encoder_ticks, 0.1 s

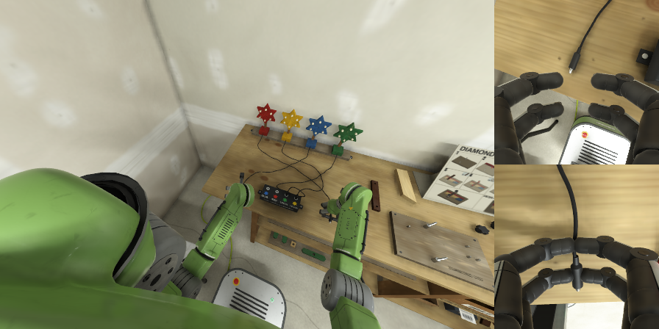R joints 3 -2 36 67 142 114 -130, 536 -224 32, 12 -2 -99, -1 -100 2, 0, tips 18 -8 130, 18 5 130, -18 11 129, -18 -11 129. L joints -10 -37 47 95 131 98 -94, 452 216 79, 43 26 -87, 31 -94 -13, 26, tips 18 21 131, 18 -21 131, -18 -22 131, -18 21 131. Torso joints 783. Base. Camera 103 29 804, 58 24 -78, 38 -92 0
2082,2022,2458,2810,3658,3350,564,0,18,-8,130,18,5,130,-18,11,129,-18,-11,129,1934,1626,2579,3128,3535,3159,976,26,18,21,131,18,-21,131,-18,-22,131,-18,21,131,783,0,0,2048

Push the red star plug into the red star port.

2068,1937,2502,2927,3656,3330,598,0,18,9,116,18,-21,109,-18,-13,112,-18,14,112,1992,1633,2605,3105,3552,3206,882,26,19,22,131,18,-21,131,-18,-22,131,-18,21,131,783,0,0,2048
